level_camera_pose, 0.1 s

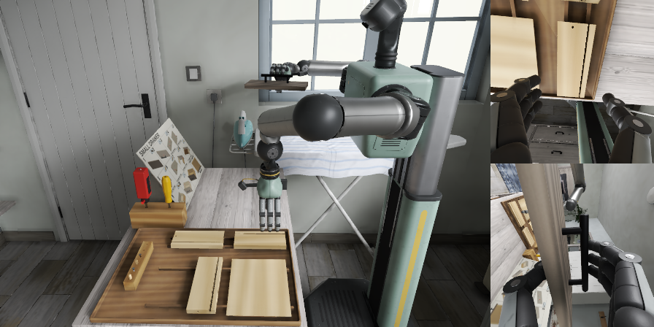R 133 282 1450, -30 2 -95, -1 -100 -2, 47, tips 0 -34 145, 23 31 146, 0 31 146, -23 31 147. L 66 608 901, 0 100 -1, 3 1 100, 98, tips 0 58 145, 23 -57 147, 0 -57 147, -23 -57 147. Base. Camera 725, -1 42 91, 100 2 0
R533570612470502405499400498047t500500500i500500500m500500500r500500500 L517652475500600499503501600098t500500500i500500500m500500500r500500500 B500500500

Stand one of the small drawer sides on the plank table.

R533570612470502405499400498033t500537486i500480495m500479495r500479494 L517656475500600499503501600098
